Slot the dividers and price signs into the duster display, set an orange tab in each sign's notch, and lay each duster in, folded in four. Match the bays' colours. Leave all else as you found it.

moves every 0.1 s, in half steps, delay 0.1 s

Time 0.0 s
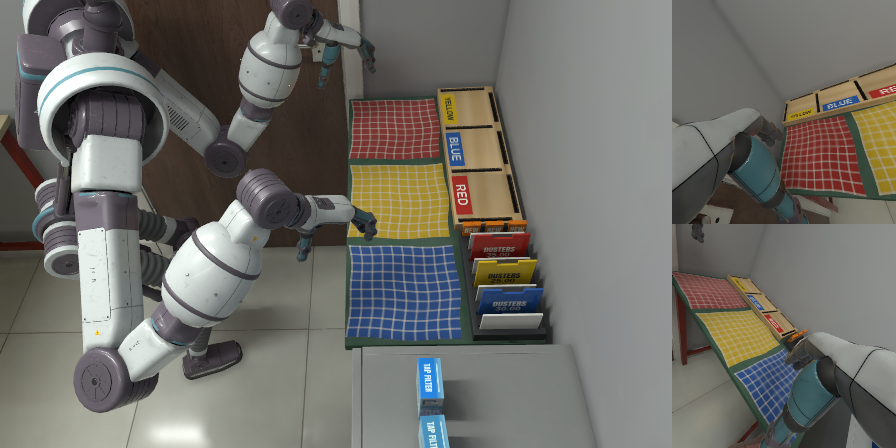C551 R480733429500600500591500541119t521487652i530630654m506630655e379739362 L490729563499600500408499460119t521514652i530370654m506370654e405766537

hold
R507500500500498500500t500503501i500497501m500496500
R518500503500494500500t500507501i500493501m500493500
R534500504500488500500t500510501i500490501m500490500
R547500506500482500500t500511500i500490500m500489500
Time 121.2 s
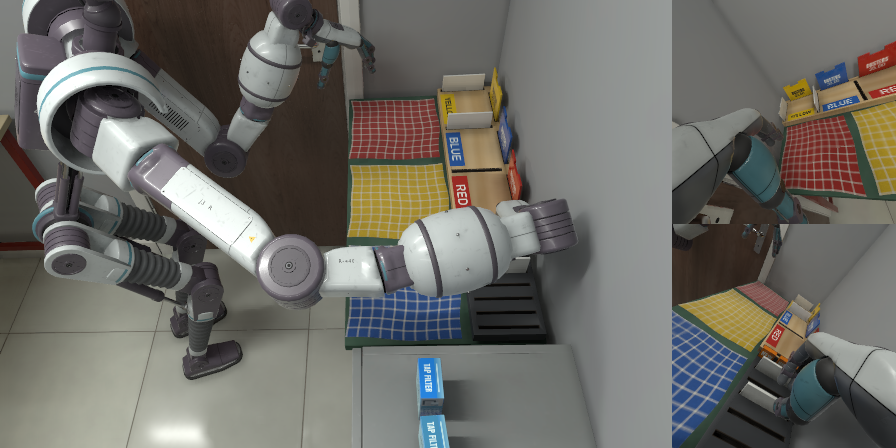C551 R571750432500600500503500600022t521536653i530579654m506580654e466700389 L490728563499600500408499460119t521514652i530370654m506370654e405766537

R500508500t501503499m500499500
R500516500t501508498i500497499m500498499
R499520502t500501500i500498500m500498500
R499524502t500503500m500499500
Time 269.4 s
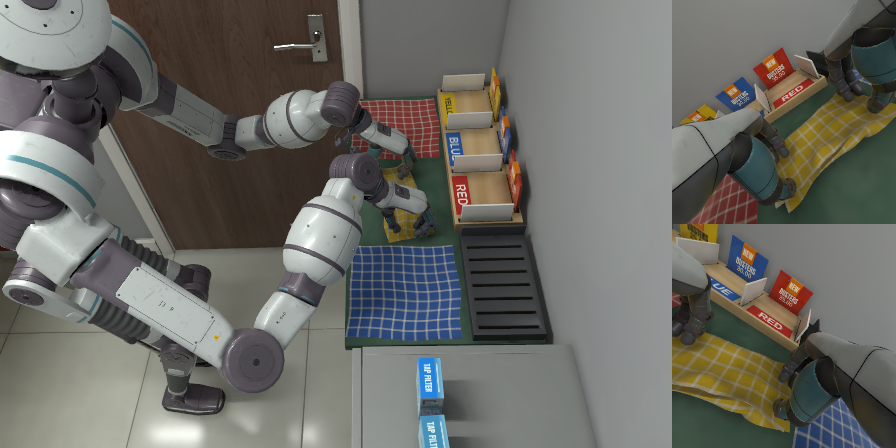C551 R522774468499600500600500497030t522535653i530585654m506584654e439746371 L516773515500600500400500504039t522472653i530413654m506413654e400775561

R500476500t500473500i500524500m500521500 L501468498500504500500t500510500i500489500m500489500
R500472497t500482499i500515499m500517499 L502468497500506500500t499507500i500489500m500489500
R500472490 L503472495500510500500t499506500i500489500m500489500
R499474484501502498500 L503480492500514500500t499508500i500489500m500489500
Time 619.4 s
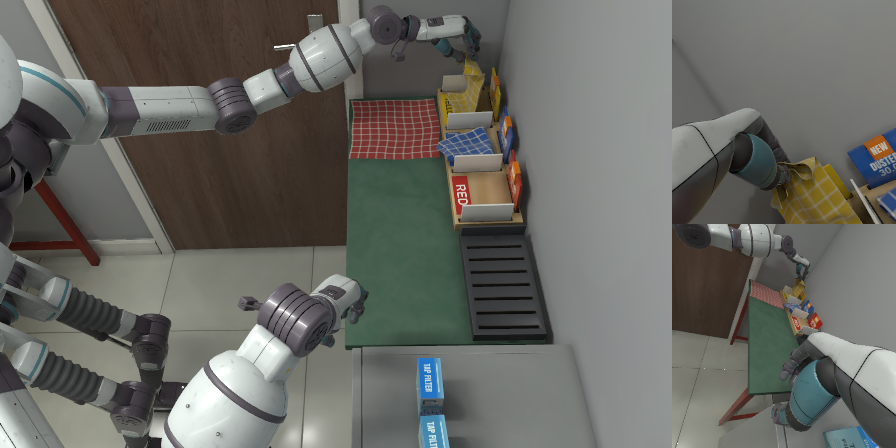C551 R482731379500600499553501585040t521528653i530588655m506588654e397718282 L572728573558581505419559493000t519453654i525434655m506435654e414730540

hold
hold
L500500500500502500500
hold
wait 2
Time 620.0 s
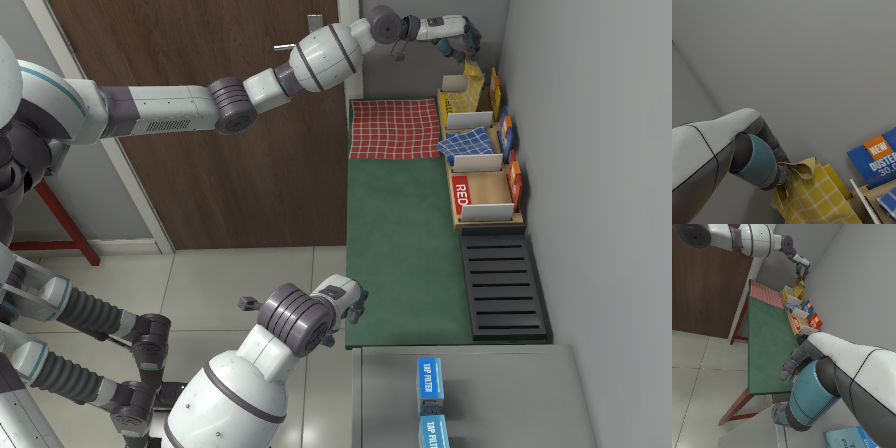C551 R482732379500600499553501585040t521528653i530588655m506588654e397718282 L572728573559581505419559494000t519453654i525434655m506435654e414730540

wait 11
L503502500
L506504499
L508508499
L511512498
L514514498
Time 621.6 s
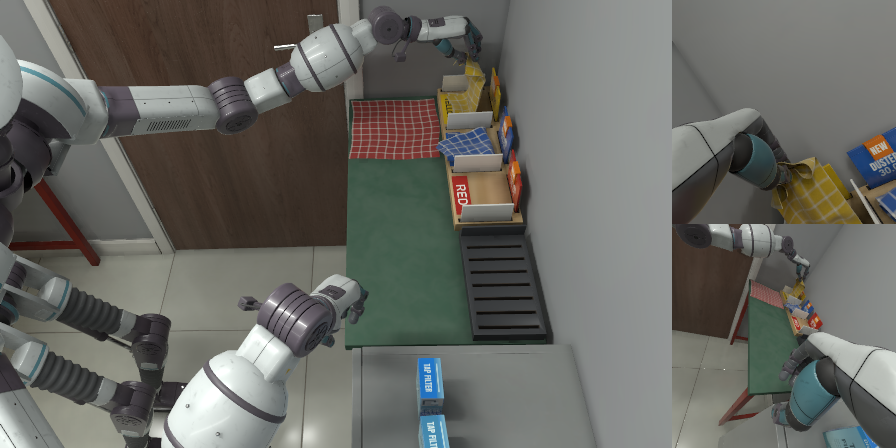C551 R482731379500600499553501585040t521528653i530588655m506588654e397718282 L573729573558581504419559494000t519453654i525434655m506435654e415729540

L516516499
L516518499501500498500
L516518499
L513518499
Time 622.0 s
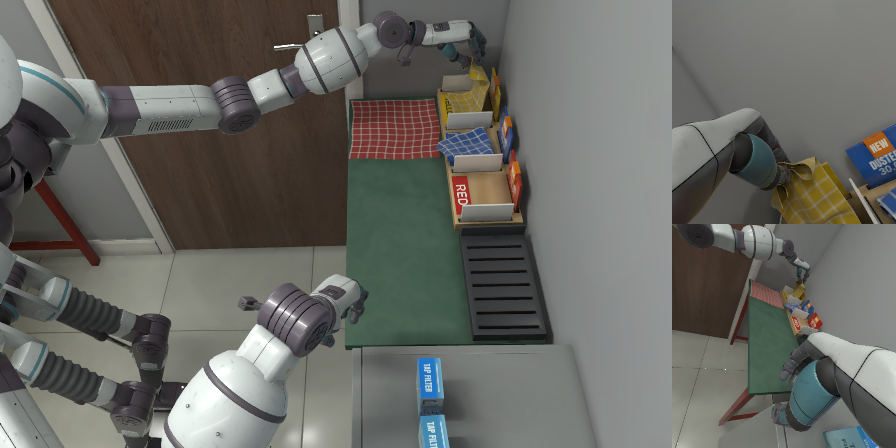C551 R482732379500600499553501585040t521528653i530588655m506588654e397718282 L576732573559581505419559494000t519453654i525434655m506435654e417728538

L513518499500500497500
L512518501501500496500
L512520501501500496500
L509520501501500496500
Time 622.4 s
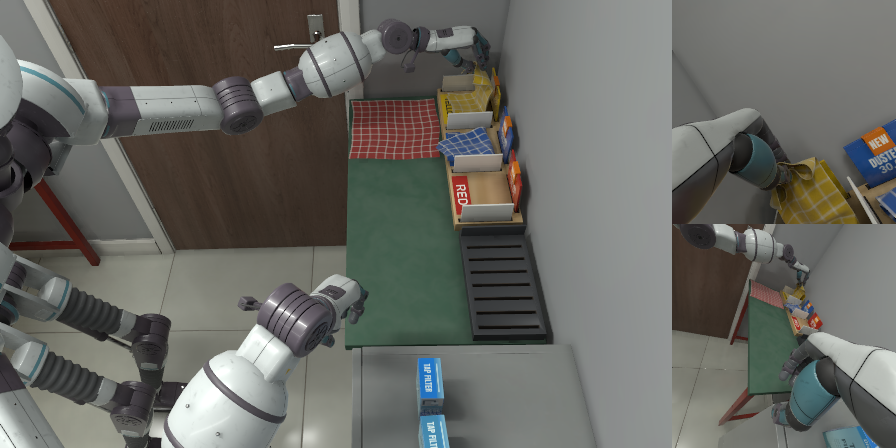C551 R482732379500600499553501585040t521528653i530588655m506588654e397718282 L579736573560580505421560494000t519453654i525434655m506435654e419727536

L506520499501500496500
L503520500500500493500
L501522498501500491500
L500522500501500491500
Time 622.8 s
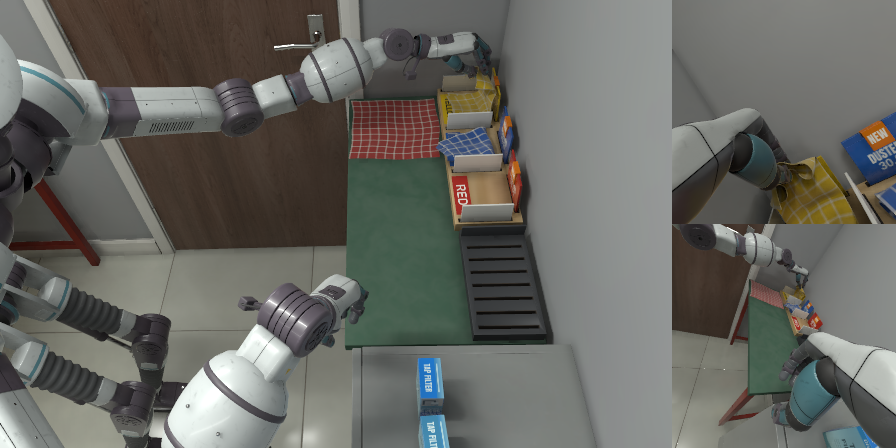C551 R482732379500600499553501585040t521528653i530588655m506588654e397718282 L580740573563577505423564494000t519453654i525434655m506435654e419728535

L500522500500500490500
L497522500500500490500
L493522500501500488500
L492520501501500488500
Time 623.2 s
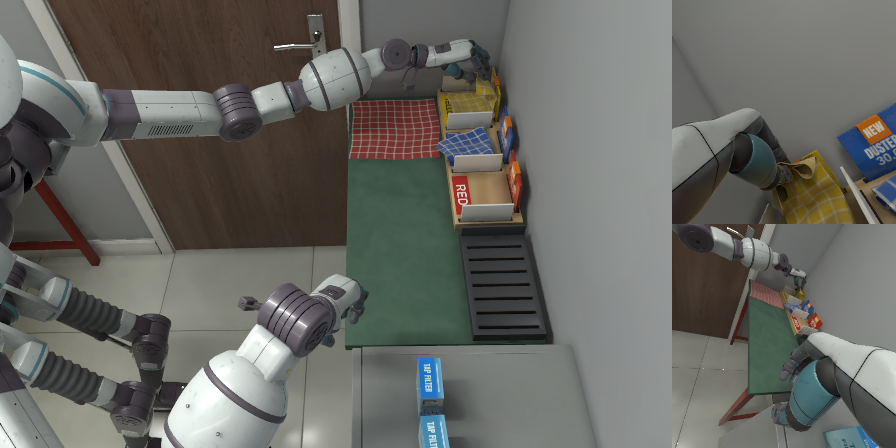C551 R482732379500600499553501585040t521528653i530588655m506588654e397718282 L580745573568573505428569494000t519453654i525434655m506435654e418731534

L490518503501500491500
L493514503500500493500
L494510501
L498504499500500497500
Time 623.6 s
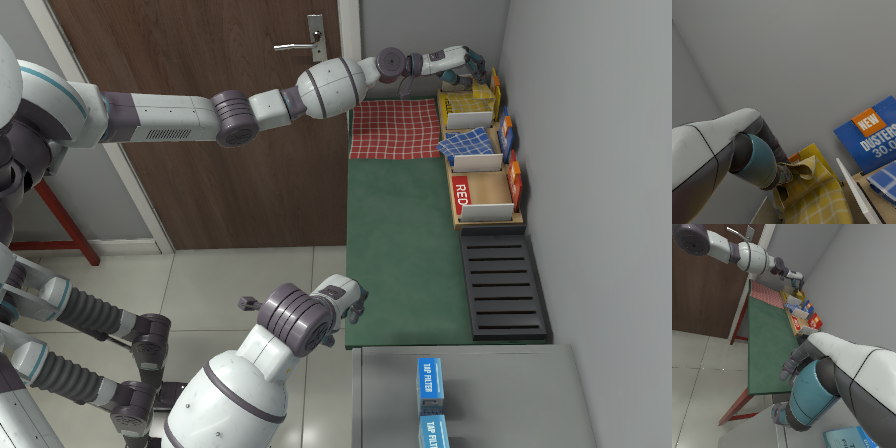C551 R482731379500600499553501585040t521528653i530588655m506588654e397718282 L579748573573568506432574495000t519453654i525434655m506435654e415735533

hold
hold
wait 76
L497502500
L494504501500500497500
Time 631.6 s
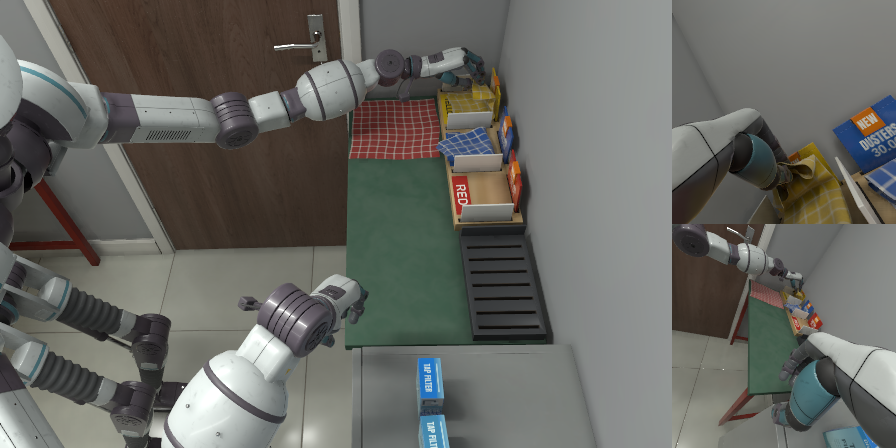C551 R482732379500600499553501585040t521528653i530588655m506588654e397718282 L579749573574567506433574495000t519453654i525434655m506435654e415736533

L492508501501500496500
L489512502501500496500
L487514501500498493500
L484514501500498493500
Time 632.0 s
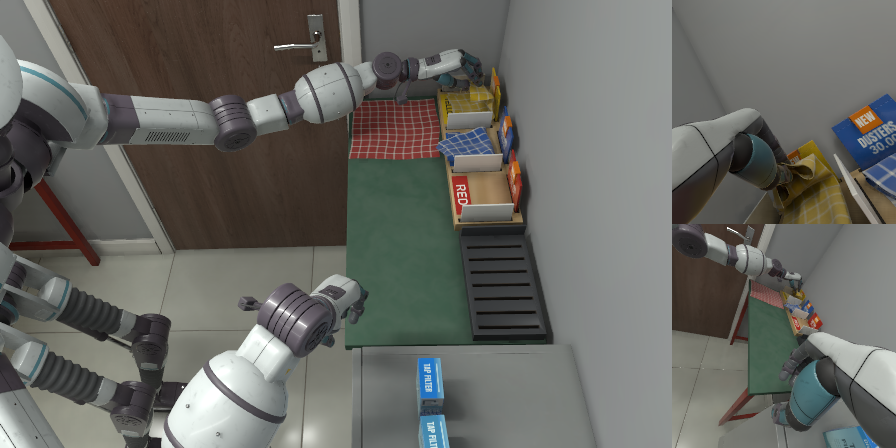C551 R482732379500600499553501585040t521528653i530588655m506588654e397718282 L577750574576565506435576495000t519453654i525434655m506435654e413738533

L484516501500500493500
L483512503500500493500
L483516503501498496500
L483516503501498496500
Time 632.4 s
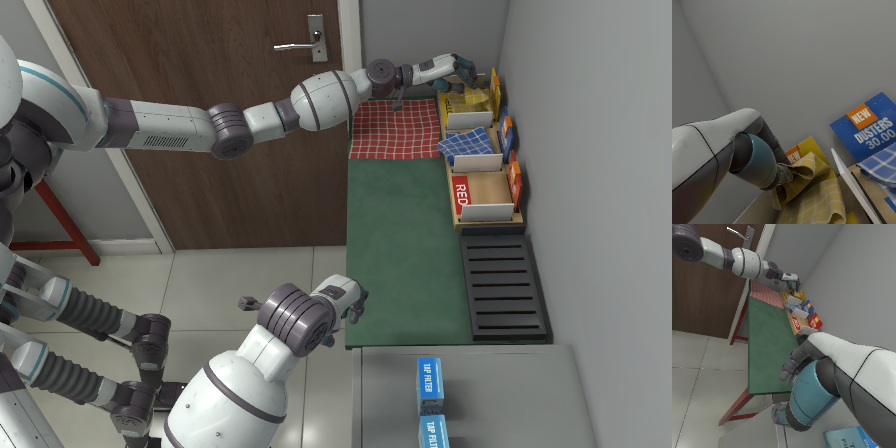C551 R482731379500600499553501585040t521528653i530588655m506588654e397718282 L574753574579561507439579495000t519453654i525434655m506435654e410744531

L484514501499500494500
L484516501501500496500
L484512501501500496500
L484514501501500496500
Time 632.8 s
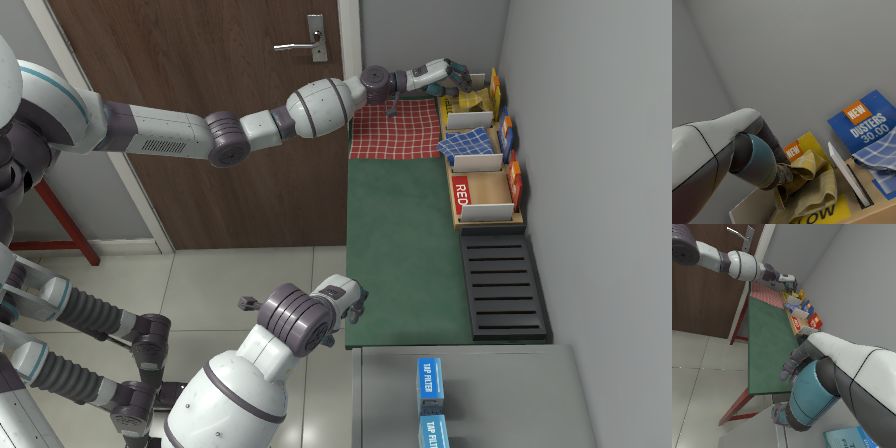C551 R482732379500600499553501585040t521528653i530588655m506588654e397718282 L570756574581558507442581495000t519453654i525434655m506435654e407748529

L484514501
L487512501500500497500
L490510500
L496506499
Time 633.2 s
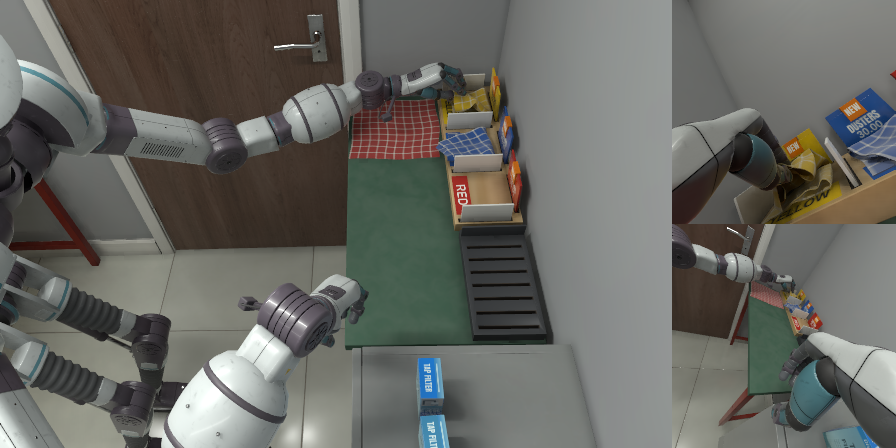C551 R482731379500600499553501585040t521528653i530588655m506588654e397718282 L567759575582556508444583495000t519453654i525434655m506435654e405752527

L497502500501498498500
hold
L500500500500500500500
hold
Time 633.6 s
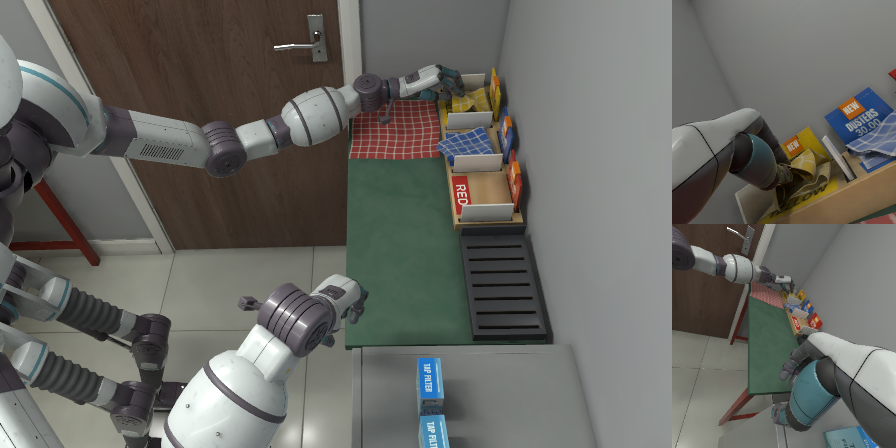C551 R482732379500600499553501585040t521528653i530588655m506588654e397718282 L566760575583556508445583494000t519453654i525434655m506435654e404753525

L500500500
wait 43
L498502499
hold
L496504499
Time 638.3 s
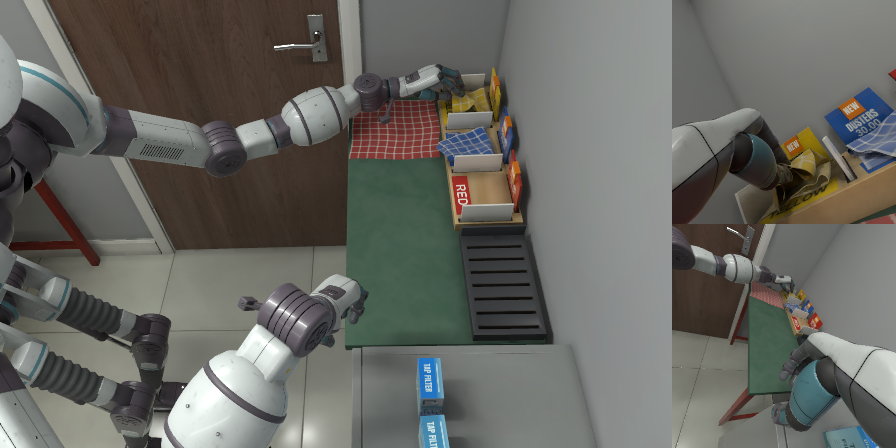C551 R482732379500600499553501585040t521528653i530588655m506588654e397718282 L566760575583556508444583495000t519453654i525434655m506435654e404753526

L496504499499500502500
L495508497500500503500
L495508497500500503500
L493510495
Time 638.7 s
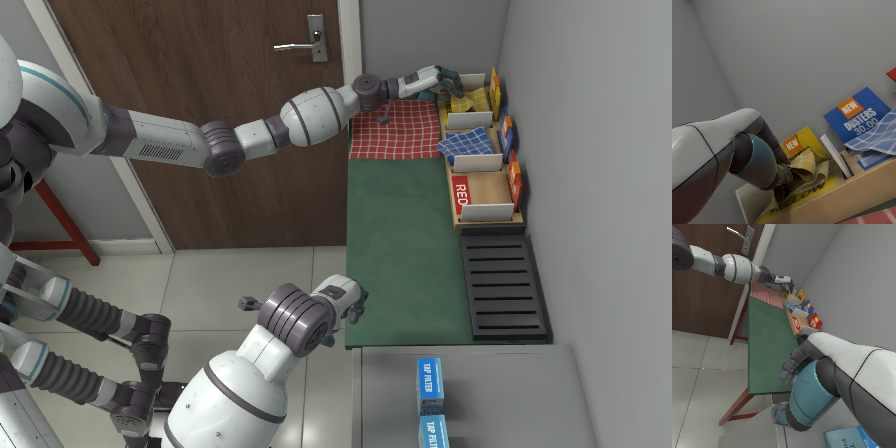C551 R482731379500600499553501585040t521528653i530588655m506588654e397718282 L565761574582557508444582494000t519453654i525434655m506435654e403754526

L493506495499502502500
L493506495
L495504497
L496506495500502503500
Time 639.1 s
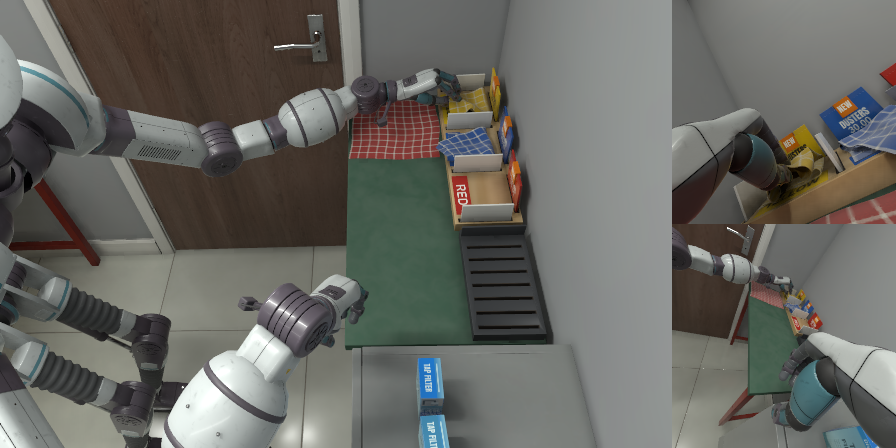C551 R482732379500600499553501585040t521528653i530588655m506588654e397718282 L564763573581558507442582495000t519453654i525434655m506435654e401755527

L498504496
L497504498
hold
hold
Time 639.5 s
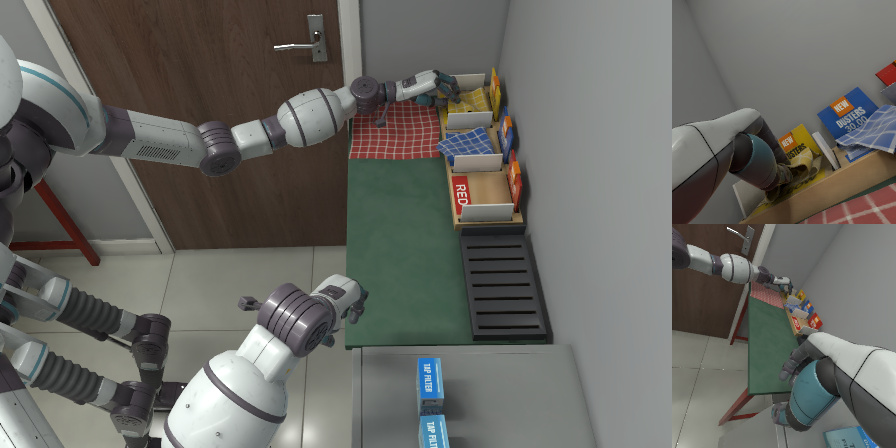C551 R482731379500600499553501585040t521528653i530588655m506588654e397718282 L563764572581559507441581495000t519453654i525434655m506435654e400755528

hold
hold
hold
hold
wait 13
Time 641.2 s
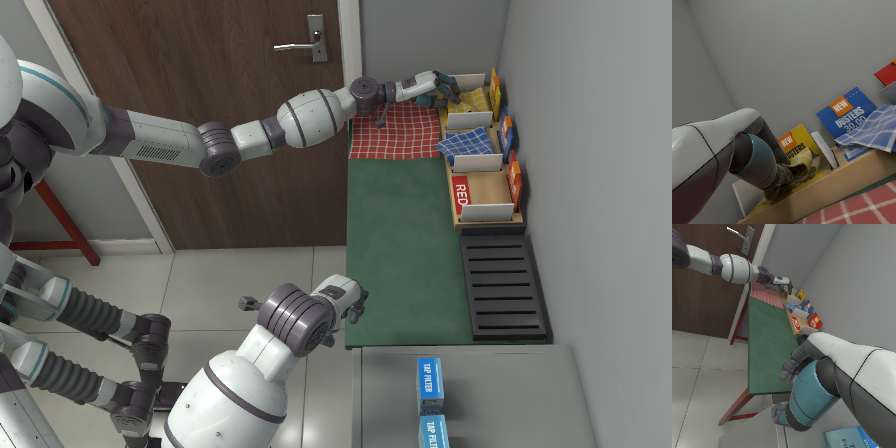C551 R482732379500600499553501585040t521528653i530588655m506588654e397718282 L563764572581559507441581495000t519453654i525434655m506435654e400755528

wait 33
L501498498t505471489
L501494498t504482493i504511496m500500498
L500492500t503504498i504492500m500486500
L500494500t502519499i503479500m500478500
L502494501t501522499i501478500m500479500
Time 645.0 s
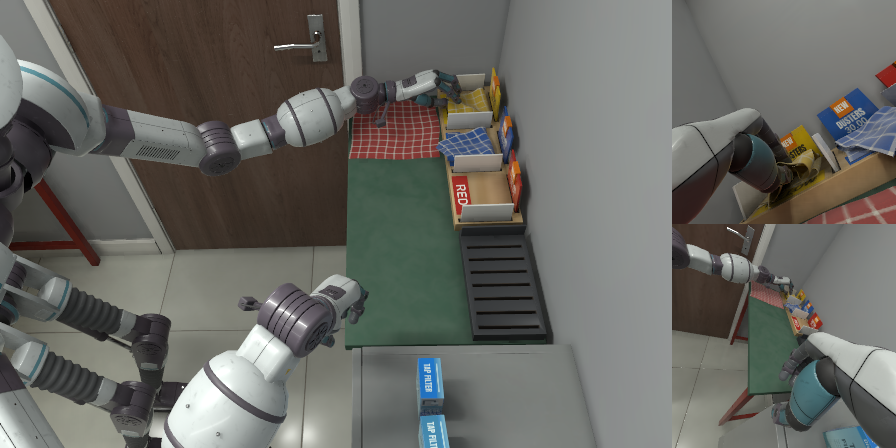C551 R482732379500600499553501585040t521528653i530588655m506588654e397718282 L563763572581559507441581495004t521454653i529432655m506427654e399755528

L503494500t500518500i501482499
L501494498t500507500i501493499m500495500
L500494500t500501500
L500494500
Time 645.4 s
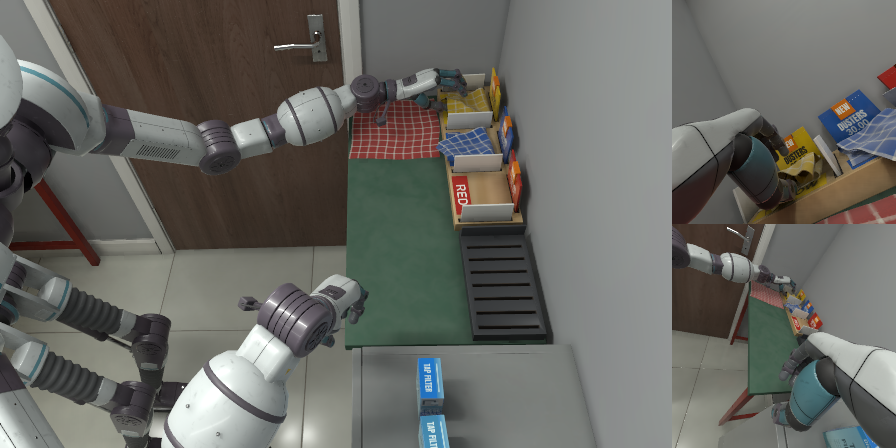C551 R482732379500600499553501585040t521528653i530588655m506588654e397718282 L564761572581559507441581495043t522474653i530410655m506410654e399755529

L502494501
L503494500
L501494498
L500494500
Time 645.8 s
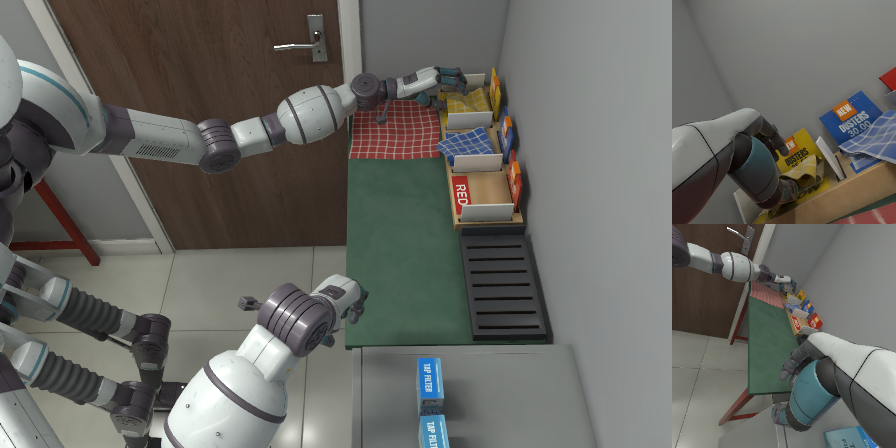C551 R482732379500600499553501585040t521528653i530588655m506588654e397718282 L564760572581559507441581495043t522473653i530410655m506410654e400754530

L500494500
hold
hold
hold
L497500500
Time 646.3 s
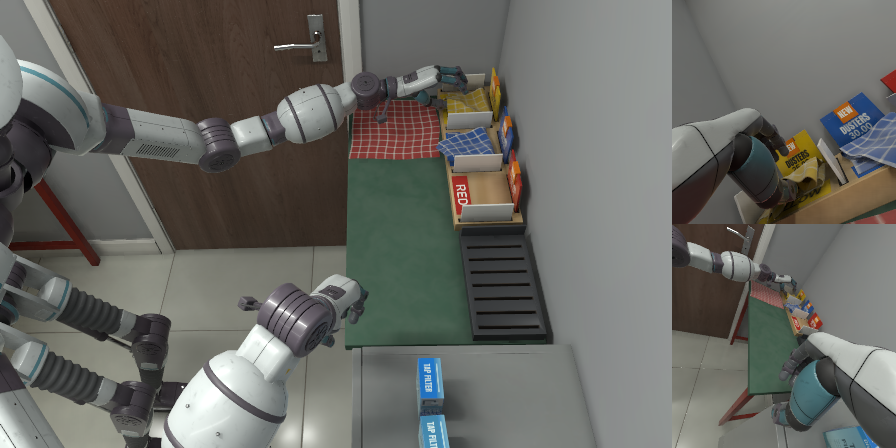C551 R482732379500600499553501585040t521528653i530588655m506588654e397718282 L564759572581559507441581495043t522473653i530410655m506410654e399754530

L494500501
L490500500
L487502498500498500500
L483500496
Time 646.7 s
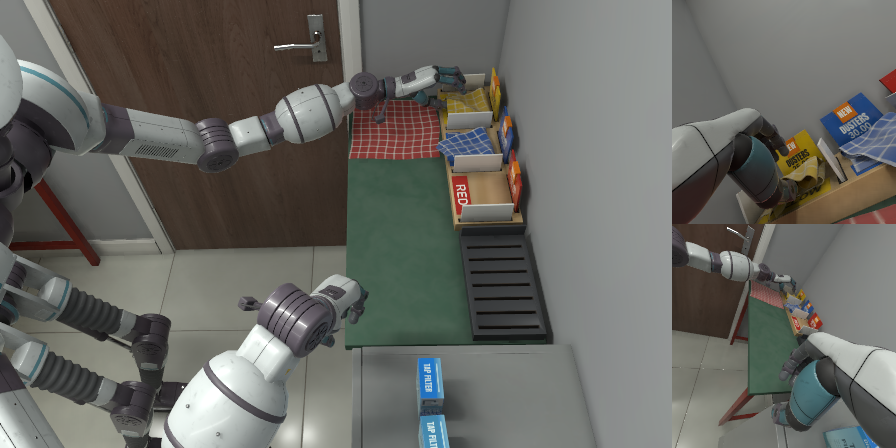C551 R482732379500600499553501585040t521528653i530588655m506588654e397718282 L562759572581559507441581495043t522473653i530410655m506410654e398755531

L482500494499498502500
L481500496499498502500e472508522
L481500499e474508516
L482500497500498503500
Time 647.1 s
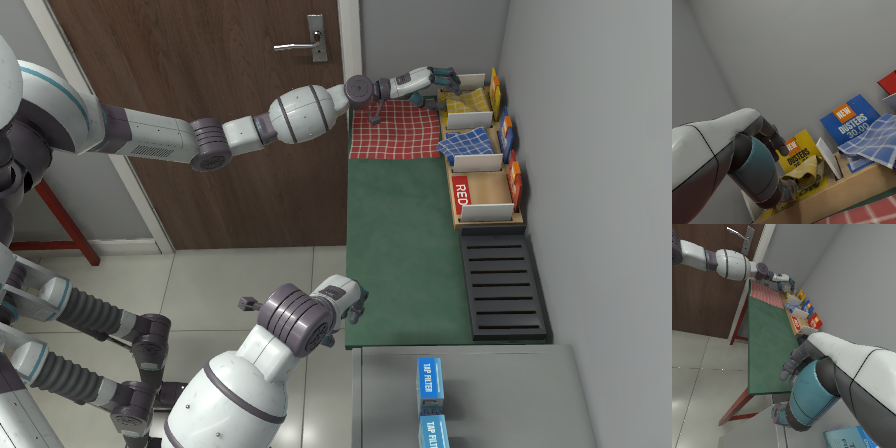C551 R482732379500600499553501585040t521528653i530588655m506588654e397718282 L559759571580560508441580494043t522473653i530410655m506410654e393757534

L483494496500498503500
L485494494499498504500
L486494492498498506500
L487488494500498507500
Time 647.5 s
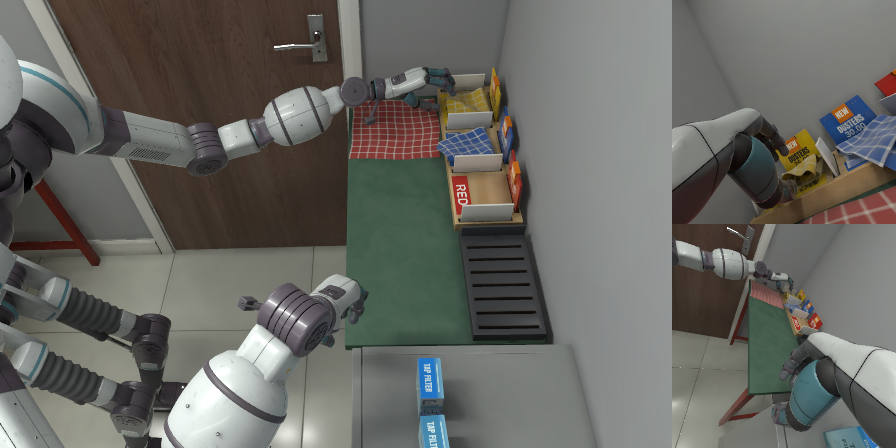C551 R482732379500600499553501585040t521528653i530588655m506588654e397718282 L555759570578562509439579493043t522473653i530410655m506410654e389760533

L486488495500496507500
L486488495500496507500
L487488494499498509500
L489486495499498509500
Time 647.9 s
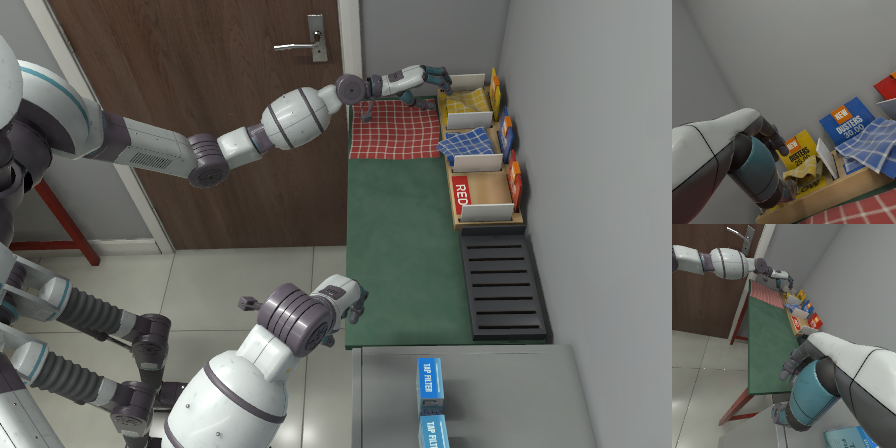C551 R482732379500600499553501585040t521528653i530588655m506588654e397718282 L552756569575566510435575491043t522473653i530410655m506410654e390764526

L487486494499498509500
L489488495500498507500
L491490496500498507500
L493492495
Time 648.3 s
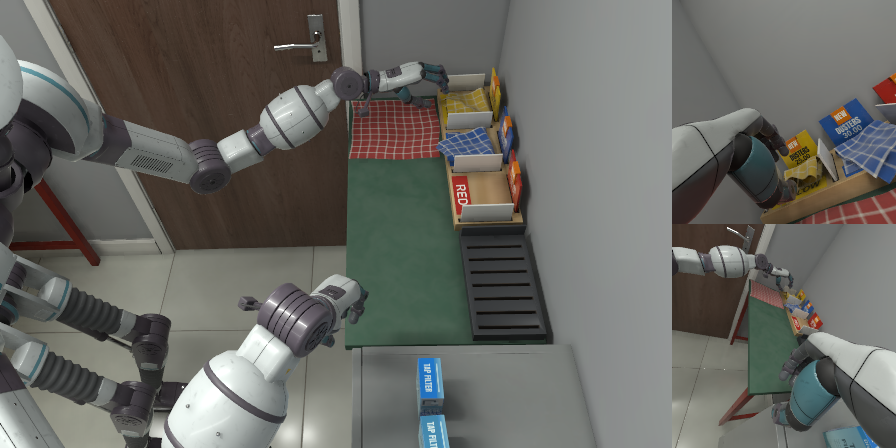C551 R482732379500600499553501585040t521528653i530588655m506588654e397718282 L549754567571570510431571490043t522473653i530410655m506410654e391765522

L495494497499498504500
hold
hold
hold
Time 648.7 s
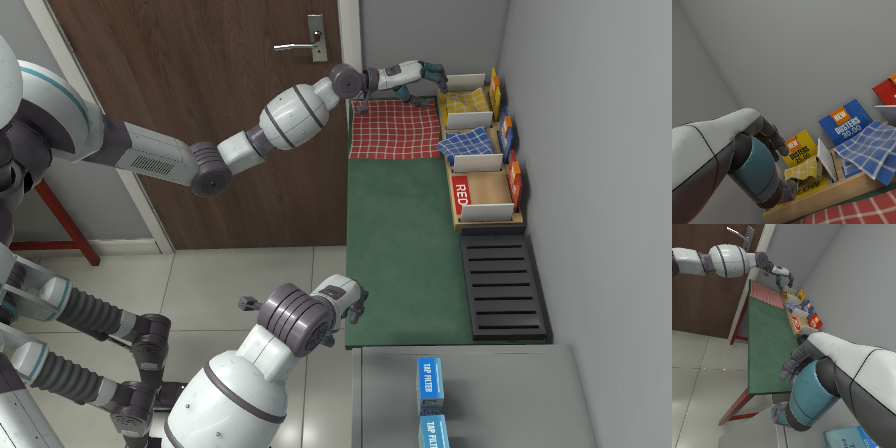C551 R482732379500600499553501585040t521528653i530588655m506588654e397718282 L548753567569572511429569489043t522473653i530410655m506410654e392765520

Lt500503500i500498500m500498500
L502502501t500506500i500494500m500494500
L506502502t500509500i500491500m500491500
L509502501501500498500t500511500i500490500m500490500
L510502503i500492500m500492500
L510506503
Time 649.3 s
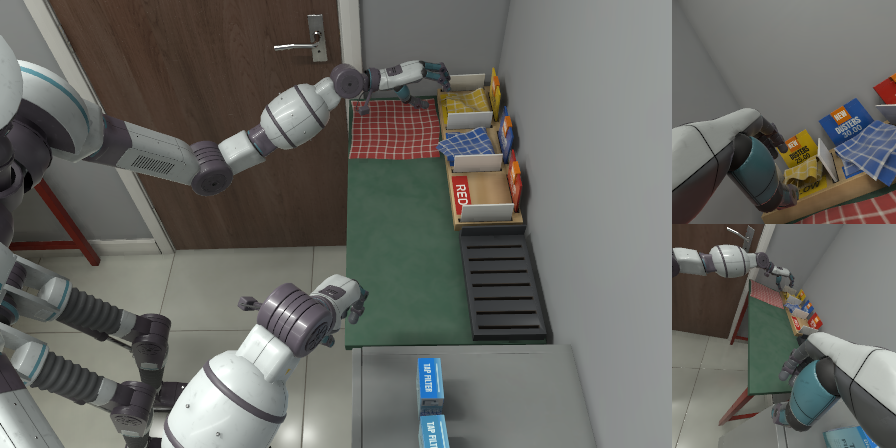C551 R482731379500600499553501585040t521528653i530588655m506588654e397718282 L550753567569572511429570489060t522482653i530402655m506401654e392765520

L510504503
L510504503
L509502504501498498500
L509504504
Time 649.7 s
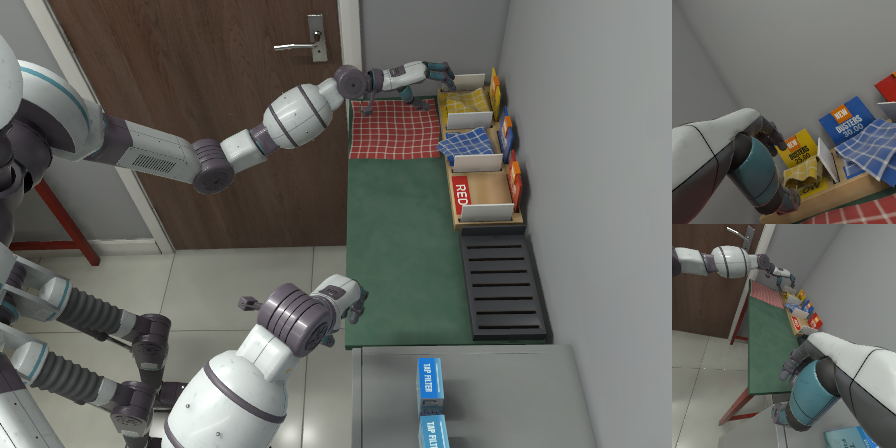C551 R482732379500600499553501585040t521528653i530588655m506588654e397718282 L552754568569571511429570489069t522486653i530397655m506397654e394764521

L510504503
L510502503
L510504503498498499500
L510504503
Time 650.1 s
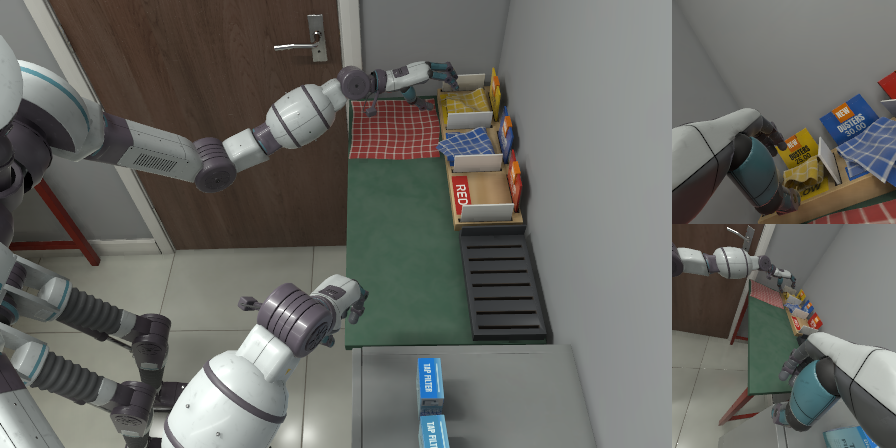C551 R482732379500600499553501585040t521528653i530588655m506588654e397718282 L554755569569571512430570489069t522487653i530397655m506397654e396763521

L510504503501500498500
L509502504
L509504504
L510502503501498498500
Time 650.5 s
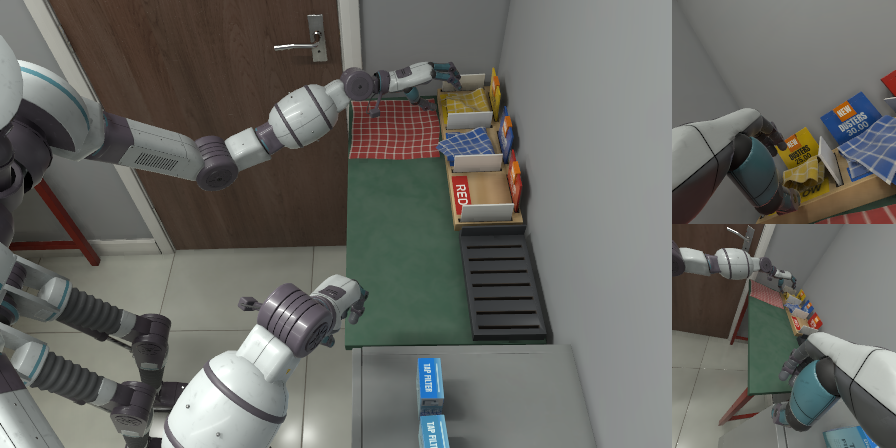C551 R482732379500600499553501585040t521528653i530588655m506588654e397718282 L556756569570570512431571488069t522487653i530397655m506397654e397761521

L512504501
L512504501
L510504503
L509502504498498499500
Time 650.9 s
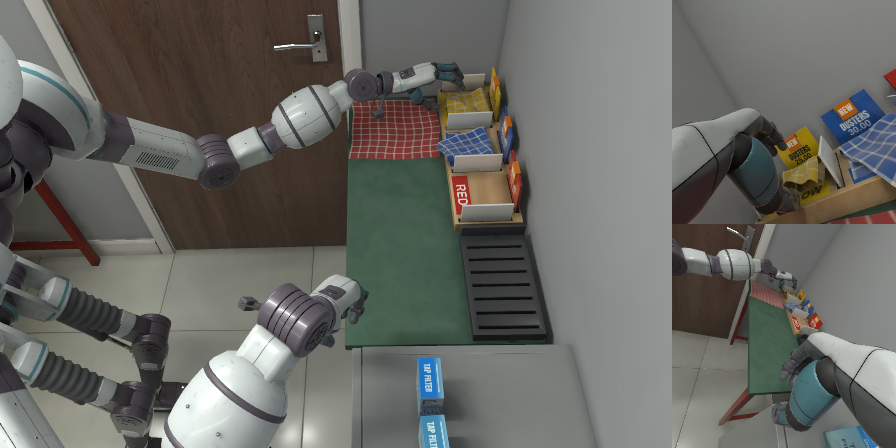C551 R482732379500600499553501584040t521528653i530588655m506588654e397718282 L559756570570570513431572488069t522487653i530397655m506397654e399760521

L510504503
L512502501
L510500503
L510502503500498500500
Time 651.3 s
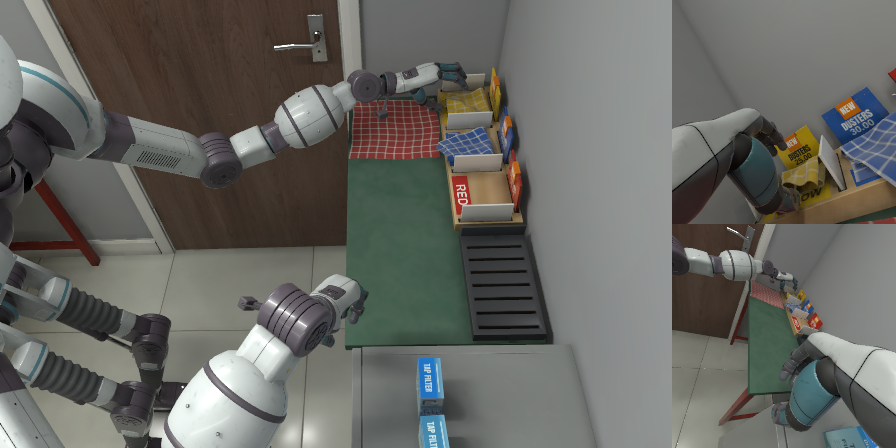C551 R482732379500600499553501585040t521528653i530588655m506588654e397718282 L561757570571570513432572487069t522487653i530397655m506397654e401759521

L512504501
L513502499500498500500
L510500503
L510502503501498498500
